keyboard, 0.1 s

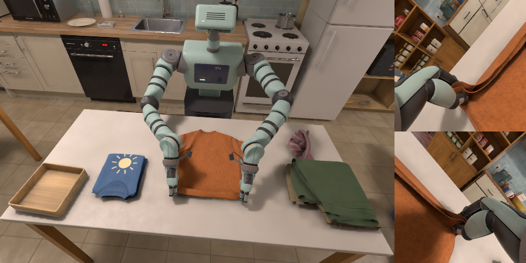R -78 770 432, 0 99 -13, 1 -13 -99, 0, tips 13 38 103, 19 47 105, 4 46 104. L 201 769 411, -2 99 -13, 16 13 98, 0, tips 13 -36 103, 17 -47 105, 4 -46 104. Base. Camera 1610, 2 70 72, 100 -2 0

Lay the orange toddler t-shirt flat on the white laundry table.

R> r1 s2 k1 z17 thumb 0 -3 0 index 0 3 0 middle 0 2 0 L> r1 s2 k1 z17 thumb 0 3 0 index 0 -2 0 middle 0 -2 1
